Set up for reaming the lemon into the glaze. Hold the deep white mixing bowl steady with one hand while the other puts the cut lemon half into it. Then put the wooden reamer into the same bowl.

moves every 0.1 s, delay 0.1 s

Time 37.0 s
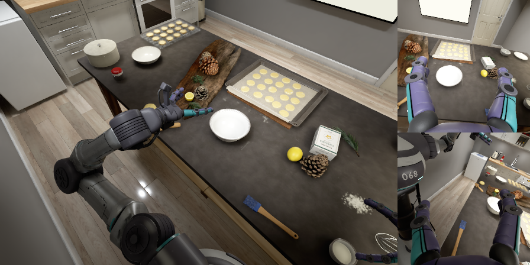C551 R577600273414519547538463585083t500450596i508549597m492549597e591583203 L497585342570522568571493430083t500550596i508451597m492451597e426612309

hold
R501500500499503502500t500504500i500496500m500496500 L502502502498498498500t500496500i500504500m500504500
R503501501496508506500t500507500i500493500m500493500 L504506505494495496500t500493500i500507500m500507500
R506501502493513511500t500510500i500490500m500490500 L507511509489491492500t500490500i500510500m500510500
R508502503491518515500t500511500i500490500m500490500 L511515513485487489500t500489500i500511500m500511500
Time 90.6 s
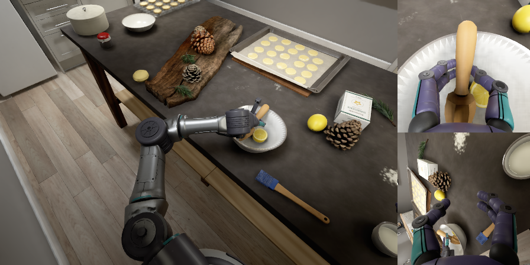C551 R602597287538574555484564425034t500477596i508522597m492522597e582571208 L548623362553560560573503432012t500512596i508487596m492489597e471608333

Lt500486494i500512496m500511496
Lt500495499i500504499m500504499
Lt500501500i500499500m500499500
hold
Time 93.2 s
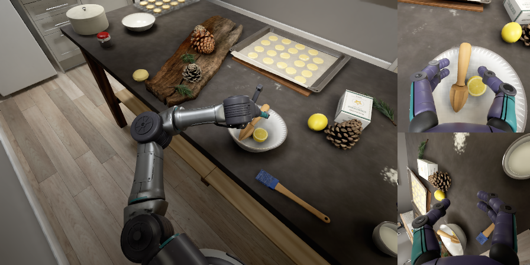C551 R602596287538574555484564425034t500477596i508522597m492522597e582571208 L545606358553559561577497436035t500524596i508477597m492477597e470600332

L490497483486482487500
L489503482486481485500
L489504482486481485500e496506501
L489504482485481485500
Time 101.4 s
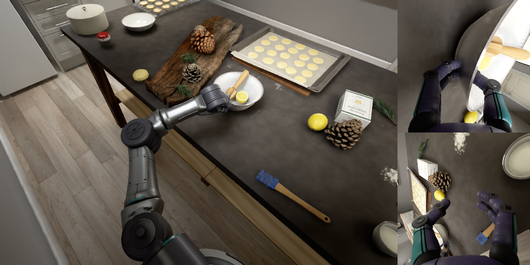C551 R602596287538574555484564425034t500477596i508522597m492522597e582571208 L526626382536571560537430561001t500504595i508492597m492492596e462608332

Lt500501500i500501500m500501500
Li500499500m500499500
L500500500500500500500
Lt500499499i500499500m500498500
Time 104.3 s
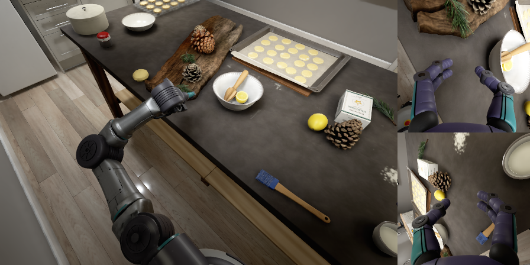C551 R602596287538574555484564425034t500477596i508522597m492522597e582571208 L486615376519568571590460514027t500520596i508481597m492481596e434611318

L463520514510515523500e481506481
L466521514510514521500e483503482
L472519512509512518500e487501485
R500500500 L480514509506508513500
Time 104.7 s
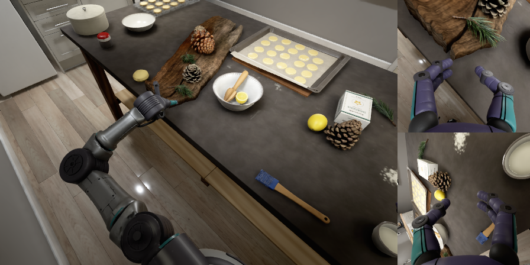C551 R602597287538574556484564425034t500477596i508522597m492522597e583571208 L471624382515562577599490489027t500520596i508481597m492481596e427613310

L489507505504505507500
L495503502
L499501501500500501500
hold
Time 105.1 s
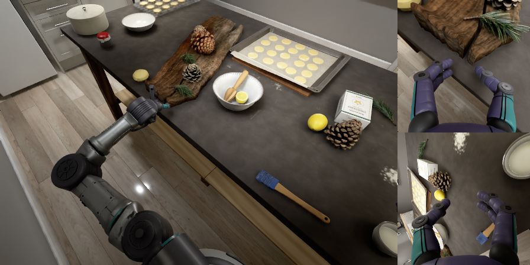C551 R602596287538574555484564425034t500477596i508522597m492522597e583571208 L466627384514560579598500483027t500520596i508481597m492481596e426613308

hold
L500499499t500497500i500504500m500503500
Lt500496500i500505500m500505500
Lt500496500i500505500
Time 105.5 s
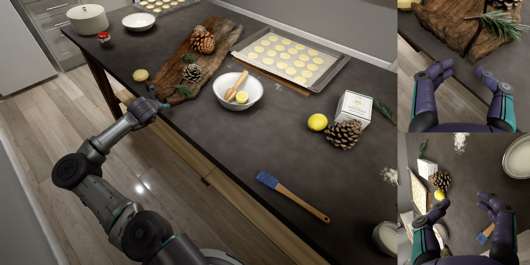C551 R602596287538574555484564425034t500477596i508522597m492522597e583571208 L466627384513560579599501483023t500518596i508483597m492483596e426613309

Lt500496500i500505500m500504500
Lt500496500i500505500m500504500
Lt500496500i500505500m500504500
Lt500496500i500505500m500504500
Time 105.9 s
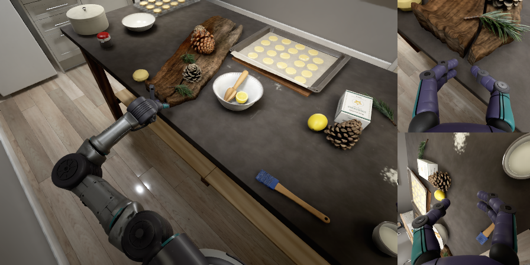C551 R602596287538574555484564425034t500477596i508522597m492522597e582571208 L466627384513560579599501483013t500513596i508489597m492487597e426613309

Lt500496500m500504500
Lt500496500m500504500
Lt500493497i500507497m500506498
Lt500500501i500501500m500501500
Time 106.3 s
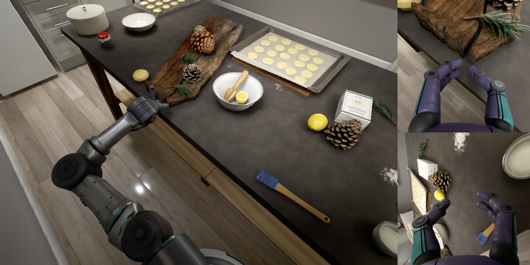C551 R602596287538574555484564425034t500477596i508522597m492522597e582571208 L466627384513560579599501483004t500508595i508493596m492492596e426613309

Lt500498499i500503499m500502499
L500502502t500491496i500507497m500508497
L501507504t500499500i500500499m500500501
L502511506t500503502i500496502
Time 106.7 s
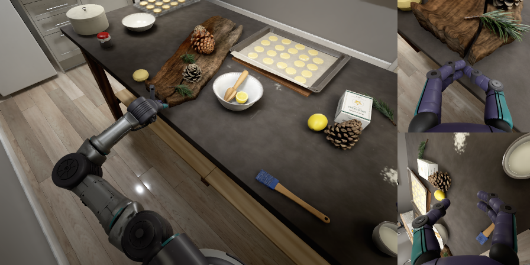C551 R602596287538574555484564425034t500477596i508522597m492522597e583571208 L466628385513560579599500483000t500503593i508498595m492497595e426613309

L501513508i500495502m500496502
L501511508
L502507508
L503504508
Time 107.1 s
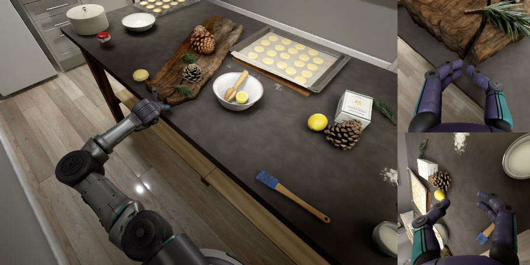C551 R602596287538574555484564425034t500477596i508522597m492522597e583571208 L467633388513560579599501483003t500508596i508493597m492493597e428613311

L503502508
L503500509
L504499512
L506500516501501500500
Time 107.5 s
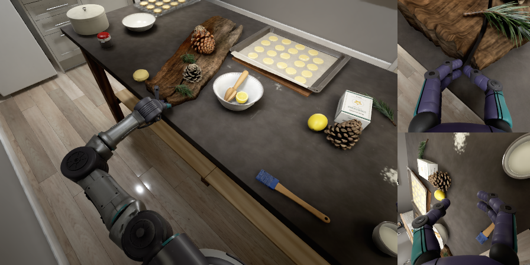C551 R602596287538574556484564425034t500477596i508522597m492522597e583571209 L468633392513560579599501483000t500504594i508492597m492493597e430613314

L508500518502501499500t500506502
L509500520t500505502i500502500
L509500521501500500500t500505502
L508500521502500500500t500505502
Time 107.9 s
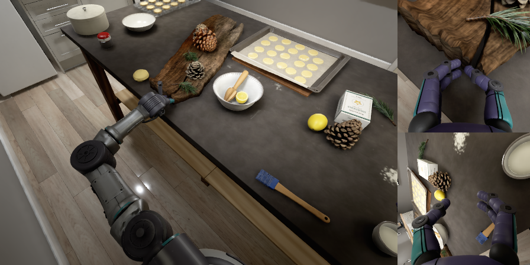C551 R602596287538574555484564425034t500477596i508522597m492522597e583571209 L471633400514559580598500483003t500507595i508492597m492493597e435612319

L507500519
L507500519t500504502
L507500519501500500500t500504502
L507500519502500500500
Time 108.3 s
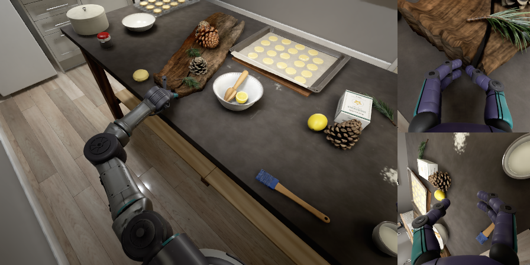C551 R602596287538574556484564425034t500477596i508522597m492522597e583571209 L474633407514557581598500483004t500508596i508492597m492493597e441612324

L507500519
L508500520502500500500
L508500519
L507500518
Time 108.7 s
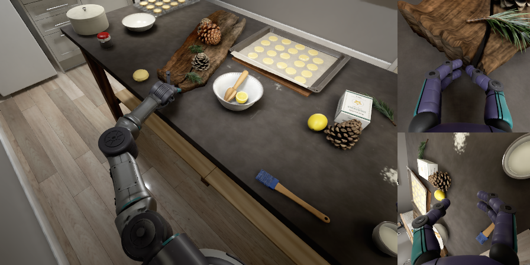C551 R602596287538574556484564425034t500477596i508522597m492522597e583571209 L477633415514555582598501483003t500508596i508493597m492493597e450611328

L506500517501500500500
L505500513
L503500507
hold
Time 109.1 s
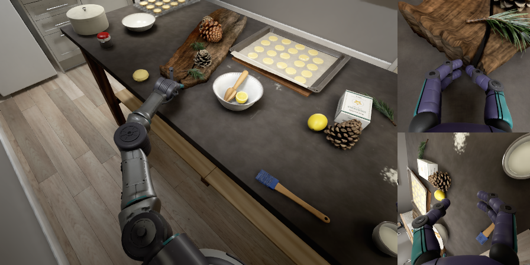C551 R602596287538574556484564425034t500477596i508522597m492522597e583571209 L478633420514555583598501483003t500508596i508493597m492493597e457611331

hold
hold
L498497491t500508501i500497500m500497500
L495491479499499499500t500512501i500493500m500493500
L495478470496498500500t500514500i500490500m500490500
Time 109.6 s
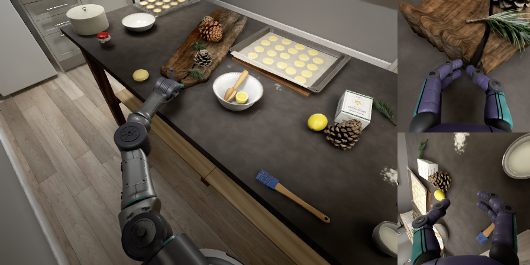C551 R602596287538574555484564425034t500477596i508522597m492522597e582571208 L478633417514555582598501483009t500512597i508492597m492492597e451610328

L496466467493497501500t500509499i500488500m500489500
L498458468491496501500t500507499i500488500m500488500
L498454469489496501500t500507499i500488500m500488500
L499455472489496501500
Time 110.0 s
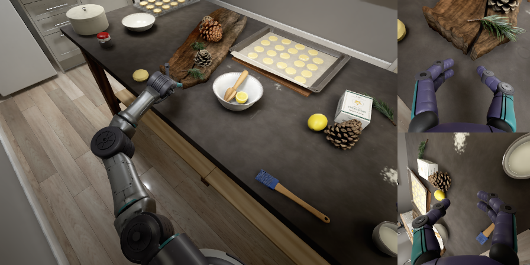C551 R602596287538574555484564425034t500477596i508522597m492522597e583571208 L476618403510563577599500488033t500524596i508479597m492479597e445607325

L500459475490496501500
L500469480492497501500
L500479486494498501500
L500490493
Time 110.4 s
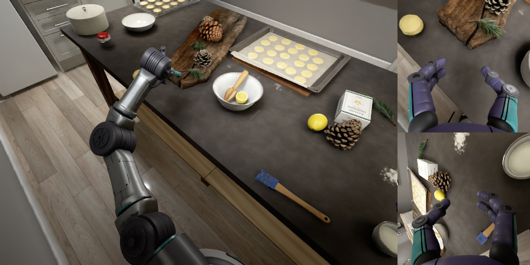C551 R602596287538574555484564425034t500477596i508522597m492522597e582571208 L476603393505573568600500492044t500528596i508473597m492473597e448601326

L499497498
hold
hold
hold
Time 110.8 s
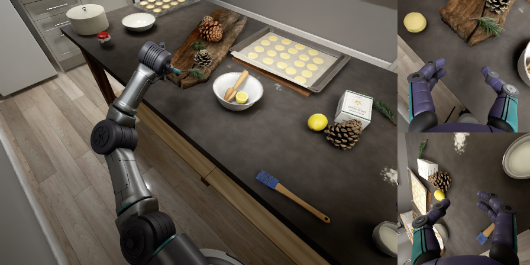C551 R602596287538574555484564425034t500477596i508522597m492522597e582571208 L476601392505574567600500493044t500528596i508473597m492473597e448601326

hold
hold
hold
hold
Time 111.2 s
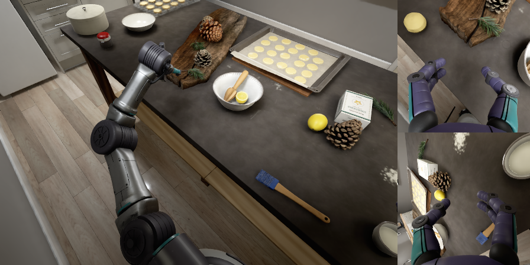C551 R602596287538574555484564425034t500477596i508522597m492522597e582571208 L476601392505574567600500493044t500528596i508473597m492473597e448601326

hold
hold
hold
hold
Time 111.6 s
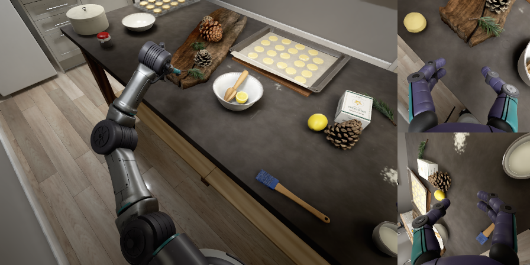C551 R602596287538574555484564425034t500477596i508522597m492522597e582571208 L476601392505574567600500493044t500528596i508473597m492473597e448601326

done
